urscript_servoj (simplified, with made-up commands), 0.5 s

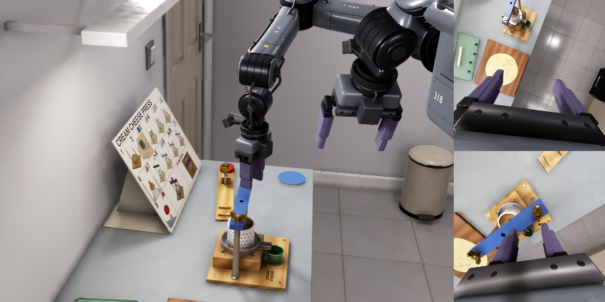R joints 98 41 -114 106 -71 1 16, 461 -228 212, -1 -1 -100, -67 -74 1, 44. L joints 133 56 -101 125 -73 39 -107, 378 173 504, 1 -35 -94, -99 9 -4, 94. Torso joints 585. Base. Camera 729 1018 907, -14 -89 -44, -99 15 3
right: servoj([1.7146, 0.7141, -1.9964, 1.8435, -1.2388, 0.0152, 0.2770])
right: rq_move(135)
left: servoj([2.3172, 0.9758, -1.7703, 2.1845, -1.2773, 0.6820, -1.8623])
left: rq_move(0)
set_torso([0.585])
set_base([0.000, 0.000, 0.0000])

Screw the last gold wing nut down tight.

right: servoj([1.7027, 0.6439, -1.9942, 1.6583, -1.2361, 0.0727, 0.1565])
left: servoj([2.3168, 0.9757, -1.7702, 2.1846, -1.2763, 0.6815, -1.8618])
set_base([0.000, 0.000, -0.0003])
